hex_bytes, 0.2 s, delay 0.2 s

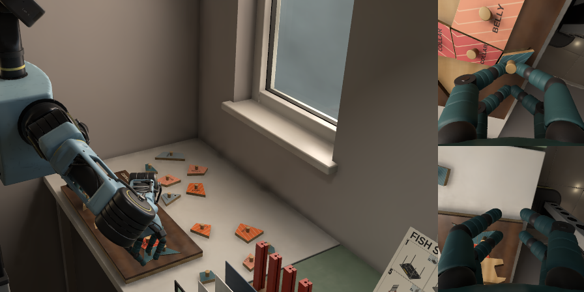R -172 925 1188, 0 100 0, -76 0 -65, 23, tips 19 -20 131, 19 20 131, -19 20 131, -19 -20 131. L -441 984 1601, 0 100 0, -62 0 -78, 7, tips 19 12 130, 19 -11 131, -19 -6 130, -19 5 130. Base. Camera 1872, 1 44 90, 100 -3 0

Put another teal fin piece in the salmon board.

800800800800800800CAB8008008008008008008008008008008008007FE807809800800800FFF800800800800800800800800800800800800800800800
